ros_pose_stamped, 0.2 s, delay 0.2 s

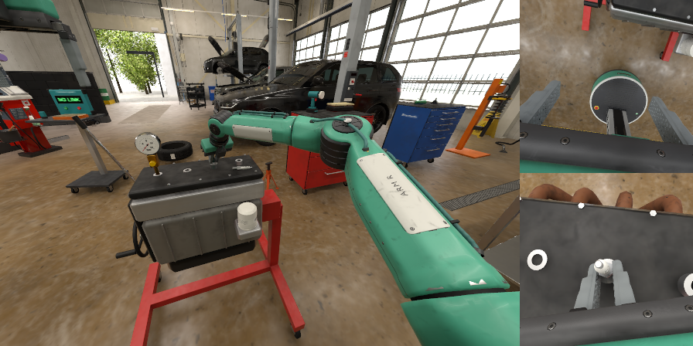R 845 -57 39, 54 18 -82, 31 -95 0, 16. L 616 236 336, 0 0 -100, 0 -100 0, 110. Camera 145 -28 336, 84 -28 -47, -32 -95 0
right_pose: {position: {x: 0.8450, y: -0.0574, z: 0.0390}, orientation: {x: -0.942, y: -0.151, z: -0.297, w: 0.050}}
right_gripper: {position: 0.0156}
left_pose: {position: {x: 0.6159, y: 0.2360, z: 0.3356}, orientation: {x: 1.000, y: 0.000, z: -0.001, w: 0.000}}
left_gripper: {position: 0.1100}

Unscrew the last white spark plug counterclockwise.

right_pose: {position: {x: 0.8448, y: -0.0631, z: 0.0434}, orientation: {x: -0.846, y: -0.442, z: -0.264, w: 0.140}}
right_gripper: {position: 0.0000}
left_pose: {position: {x: 0.6142, y: 0.2362, z: 0.3364}, orientation: {x: 1.000, y: 0.000, z: -0.001, w: -0.001}}
